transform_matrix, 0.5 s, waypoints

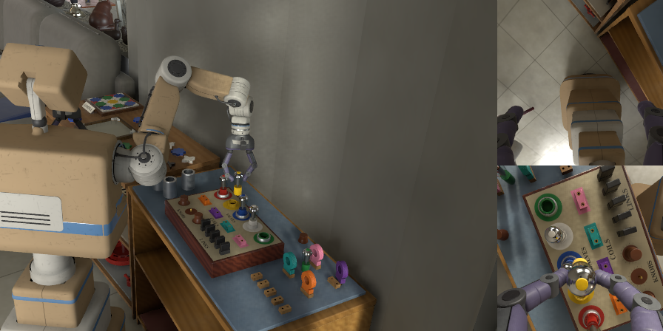R 305 -517 229, -21 -3 -98, -15 99 0, 25, tips 0 -20 145, 0 21 146. L 404 70 255, 0 0 -100, 0 -100 0, 126, tips 0 75 146, 0 -74 147. Base. Camera -1255 -582 1079, 89 2 -46, 5 -100 6
right matrix: -0.966 -0.149 -0.211 0.305 -0.146 0.989 -0.030 -0.517 0.213 0.002 -0.977 0.229; gripper: 0.025; thumb: 0.000 -0.020 0.145; index: 0.000 0.021 0.146
left matrix: 1.000 0.000 -0.001 0.404 0.000 -1.000 0.002 0.070 -0.001 -0.002 -1.000 0.255; gripper: 0.126; thumb: 0.000 0.075 0.146; index: 0.000 -0.074 0.147
base: 0.000 0.000 0.000

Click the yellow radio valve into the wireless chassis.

right matrix: -0.979 -0.048 -0.200 0.387 -0.047 0.999 -0.009 -0.499 0.201 0.001 -0.980 0.176; gripper: 0.010; thumb: 0.000 0.008 0.130; index: 0.000 -0.020 0.122
left matrix: 1.000 0.000 -0.002 0.404 0.000 -1.000 0.002 0.069 -0.002 -0.002 -1.000 0.255
